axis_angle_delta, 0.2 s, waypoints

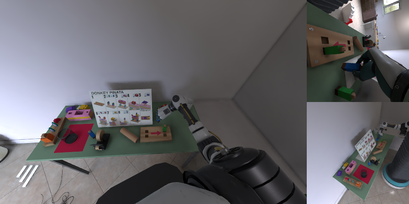R 471 -273 110, 51 19 -84, -30 95 4, 9, tips 15 28 124, 16 60 125, 6 44 67, -10 40 59, -21 40 54. Base. Head -25 46. Camera 64 -39 769, 63 -29 -72, -42 -91 0

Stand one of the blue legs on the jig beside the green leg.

position: -3.2 2.2 0.3; rotation: 0.30 -0.20 -0.93 8.6; gripper: 0.0; thumb: 0.2 2.3 -0.8; index: 0.4 -2.2 -0.9; middle: 0.0 0.0 -0.2; ring: 0.0 0.1 -0.2; little: 0.0 0.0 -0.1
base: 0.0 0.0 0.0
